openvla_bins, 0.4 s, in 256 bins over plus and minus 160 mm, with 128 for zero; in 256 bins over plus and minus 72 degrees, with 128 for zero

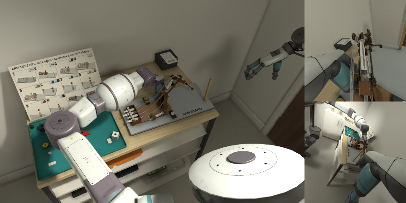R 576 -131 1209, -4 67 75, -100 -2 -4, 119, tips 21 -14 152, 30 130 154, 6 130 155. L 46 -48 1323, 16 69 71, -24 72 -65, 24, tips 22 -34 153, 33 -80 154, 9 -78 154. Base. Camera 1015, 4 -67 -75

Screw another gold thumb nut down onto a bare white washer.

128 128 128 128 128 128 255 128 128 128 128 128 128 128 128 128 129 127 128 127 159 162 3 129 112 122 127 135 126 128 136 125 128 128 128
